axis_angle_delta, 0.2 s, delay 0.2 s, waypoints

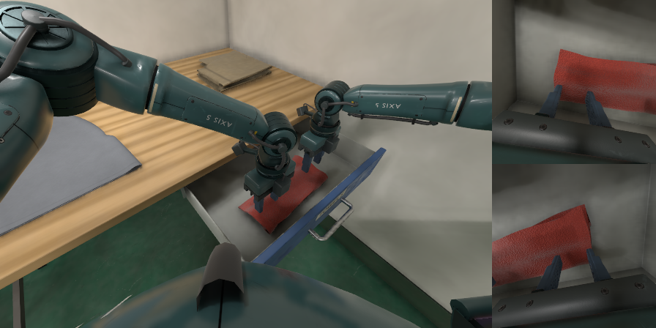R 506 -237 753, 0 -1 -100, 57 -82 1, 46. L 386 -84 755, -1 0 -100, 57 -82 -1, 43. Base. Head -5 46. Camera 109 -7 1182, 69 -6 -72, -9 -100 0

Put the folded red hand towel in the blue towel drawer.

right position: -0.4 -0.3 -2.3; rotation: 0.02 0.09 1.00 3.2
left position: -0.4 -0.2 -2.3; rotation: 0.01 0.01 1.00 3.2
base: 0.0 0.0 0.0
head: 0.0 0.1
